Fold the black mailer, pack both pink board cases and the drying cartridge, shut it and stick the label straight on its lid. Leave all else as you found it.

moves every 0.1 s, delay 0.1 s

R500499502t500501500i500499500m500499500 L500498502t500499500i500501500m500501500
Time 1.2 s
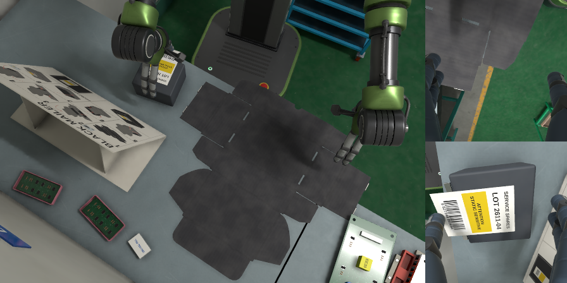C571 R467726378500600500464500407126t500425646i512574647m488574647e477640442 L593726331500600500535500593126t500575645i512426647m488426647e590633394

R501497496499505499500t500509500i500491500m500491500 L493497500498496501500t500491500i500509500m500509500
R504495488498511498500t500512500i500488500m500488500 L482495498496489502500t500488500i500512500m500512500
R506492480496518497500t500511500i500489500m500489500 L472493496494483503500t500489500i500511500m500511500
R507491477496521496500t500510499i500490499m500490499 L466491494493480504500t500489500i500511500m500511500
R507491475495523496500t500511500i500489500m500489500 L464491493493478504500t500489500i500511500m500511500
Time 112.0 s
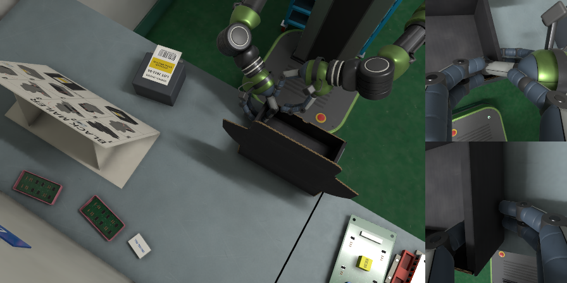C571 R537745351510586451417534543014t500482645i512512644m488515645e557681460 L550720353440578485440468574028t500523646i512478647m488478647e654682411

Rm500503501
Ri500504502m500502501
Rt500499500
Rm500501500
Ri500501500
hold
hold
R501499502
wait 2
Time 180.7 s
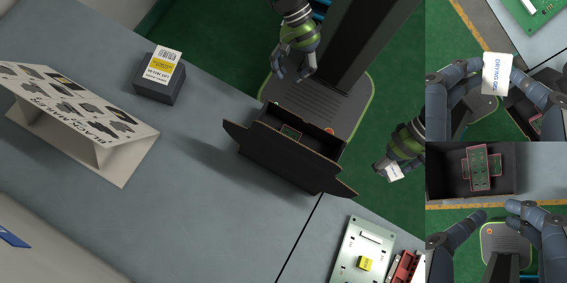C571 R551703362496592462414516549022t500480645i512519647m488519646e577669467 L604708306513597479404507474031t500525645i512477646m488477646e661671392

L445517533502524501500
L444517528502524501500
L443517525502525502500
L442518524502525502500
L442518524503525501500
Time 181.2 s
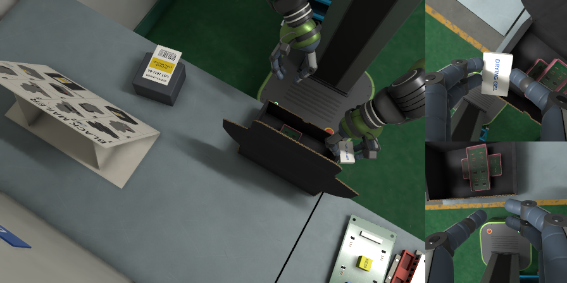C571 R551702362496592462414516549022t500480645i512519647m488519646e577669467 L584715317506597479400507505031t500525645i512477646m488477646e658671390

L442517524503525501500
L443516524503524501500
L445515523502523501500
L450514521502521502500
L463514516502516501500
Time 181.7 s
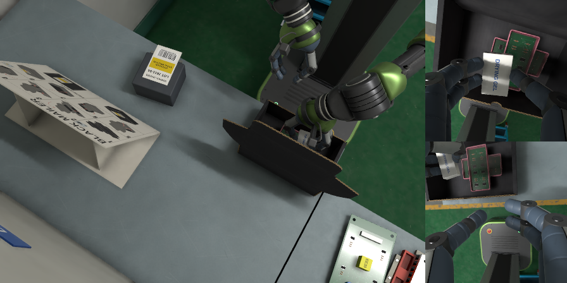C571 R551703362496592462415516549022t500480645i512519647m488519646e577669468 L560722326499598481408506538031t500525645i512477646m488477646e647669383

L477517510501510501500
L490527505
L498537502
L501538501
L502531500
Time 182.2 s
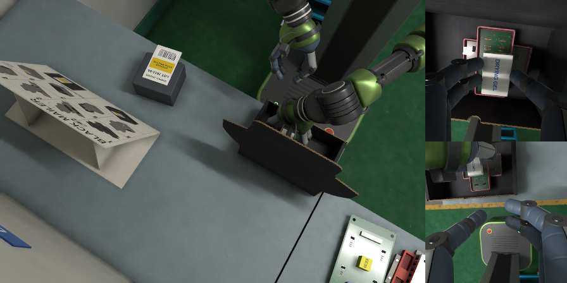C571 R551703362496592462414517549022t500480645i512519647m488519646e577669468 L552732329496598483413505549031t500525645i512477646m488477646e640667379

L502519500
hold
L501503501
hold
hold
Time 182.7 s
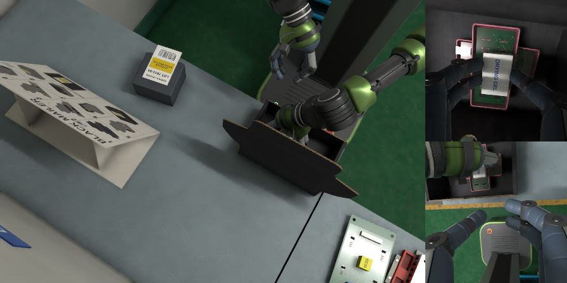C571 R551703362496592462415517549022t500480645i512519647m488519646e577669468 L552739329496598483413505549031t500525645i512477646m488477646e640666379

hold
hold
L501500500
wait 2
Lt500496499i500503499m500503499
Lt500499500i500500501m500500501
Lt500502500i500498500m500498500
Lt500503500i500497500m500497500
Lt500504500i500496500m500496500
L501500500t500508500i500492500m500491500
Lm500490500
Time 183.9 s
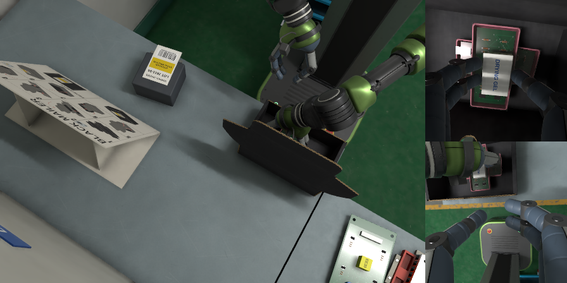C571 R551703362496592462415517549022t500480645i512519647m488519646e577669468 L552739329496598483413505549036t500528645i512474647m488475647e639666379

Lm500490500
Lm500493500
Li500499500m500495500
Lm500501500
Lm500503500
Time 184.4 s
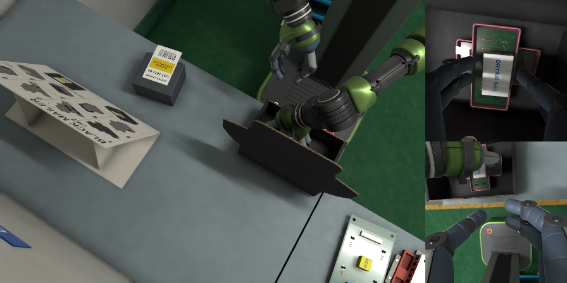C571 R551703362496592462414517549022t500480645i512519647m488519646e577669468 L552739329496598483413505549052t500534645i512467647m488463647e639666379

hold
hold
R501495496499495506500t500496500i500505500m500505500 L500476500t500496500i500504500m500504500
R501490490498490511500t500493500i500507500m500507500 L500456500500500501500t500490500i500505500m500511500
R502486486496485515500 L502451501502501503500i500505500m500511500
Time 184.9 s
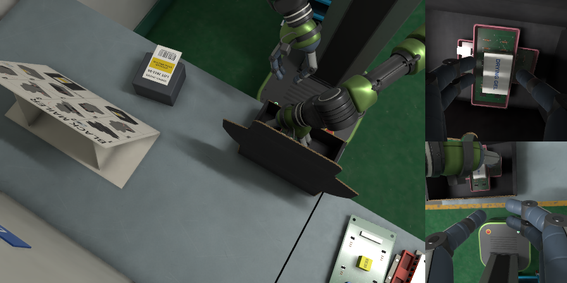C571 R551702361494592461413514547025t500478645i512521647m488521646e576670467 L552736329495598483413505549048t500533645i512469647m488467647e640666379

R502485485496483517500 L505463503504502506500t500495500i500505500m500505500
R502485485496483518500 L509479505507503510500t500497500i500505500m500504500
R502484484496483518500 L513491507509503514500i500502500m500502500
R502484484496483518500 L515496508510504518500t500495499i500503499m500505499
R502484484496483517500 L516499509511504520500t500499500m500501500
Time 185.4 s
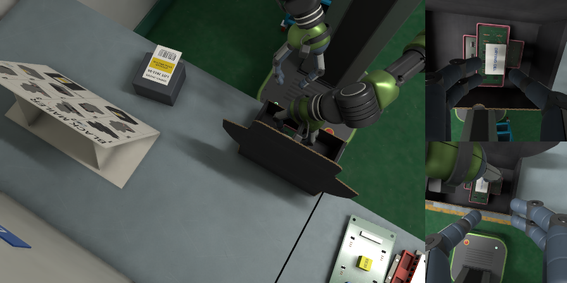C571 R551695354482586453403492523035t500473645i512526647m488526646e573670462 L555724331480598492415487552030t500524645i512475647m488477647e647668382

R502485485496483517500 L516499509512505521500i500502500
R501485485496483517500 L516499509512505521500
R501485485497483518500 L516499509512505521500t500501500
R501485484497483518500 L516499508512505521500
R500485483497483517500 L516499508513505521500
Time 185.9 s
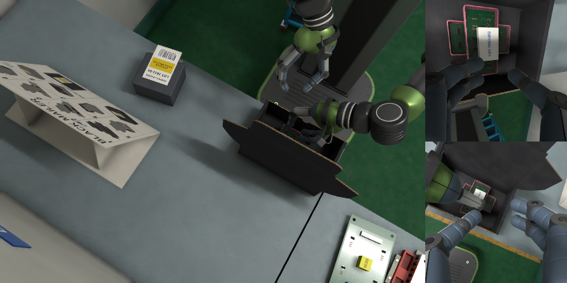C571 R551690348474579444404471503035t500473645i512526647m488526646e571671458 L560724334456589508426458552029t500523645i512477647m488478647e654670385

R498486482497483517500 L515499508512505520500
R496487479497483517500 L511499506509503515500
R494488478498482517500
R492489475499482516500
R491489474499482516500
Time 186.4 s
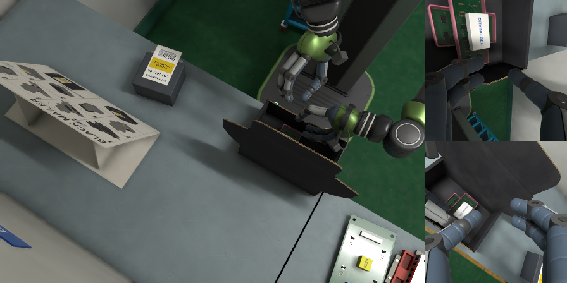C571 R549684338472569433418447480035t500473645i512526647m488526646e568671449 L564724337438575521440437549029t500524645i512477647m488478647e656670385

R490490473499482516500
R489490472499481516500
R489490472500481516500
R489489472500482516500
R489489472500482516500
